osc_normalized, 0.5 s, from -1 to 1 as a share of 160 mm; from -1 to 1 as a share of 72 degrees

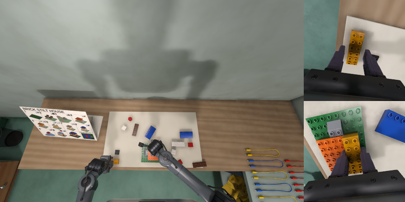R 224 -19 858, 0 0 -100, 100 -2 0, 31. L 133 283 854, 0 0 -100, 100 2 0, 46. Base. Head 0 68. Camera 217 0 1766, 37 0 -93, 0 -100 0

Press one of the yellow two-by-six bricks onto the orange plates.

[-0.001, 0.001, 0.040, 0.000, 0.000, 0.000, 0.03, 0.004, 0.001, -0.146, 0.000, 0.000, 0.000, 0.88, 0.000, 0.000, 0.000, 0.000, 0.000]
